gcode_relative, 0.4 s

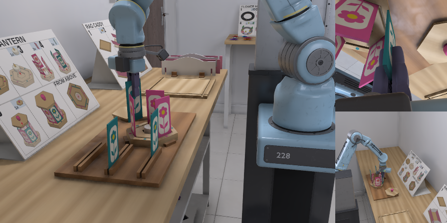R 166 -425 126, 0 0 -100, -49 -87 0, 2. Camera 968 -120 356, -91 -25 -32, -25 97 -3

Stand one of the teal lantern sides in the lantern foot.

G91 G1 X4.0 Y8.9 Z-3.3 A-0.3 B0.3 C-0.4 S0.0
